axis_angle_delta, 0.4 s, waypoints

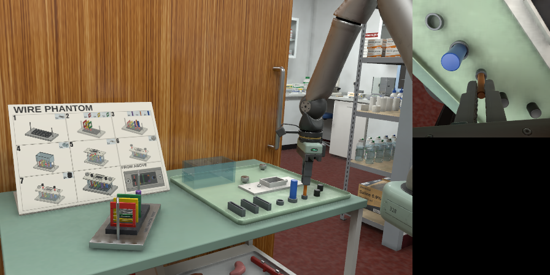R 221 -292 923, 0 0 -100, -24 -97 0, 9. Base. Camera 739 643 1242, -21 -96 -19, -98 21 4

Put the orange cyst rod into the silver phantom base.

position: 0.2 0.0 2.9; rotation: 0.14 0.95 -0.29 0.1; gripper: 0.0
